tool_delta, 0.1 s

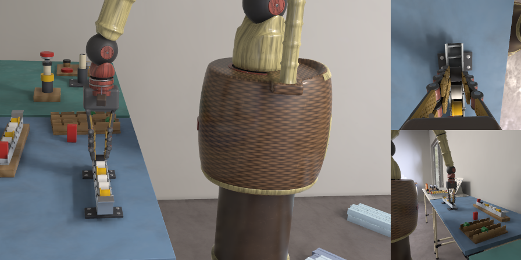R -220 589 1579, 0 100 0, 98 0 19, 23. Camera 668, 2 31 95, 100 -7 0

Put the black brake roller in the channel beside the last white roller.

R500500503500500500514
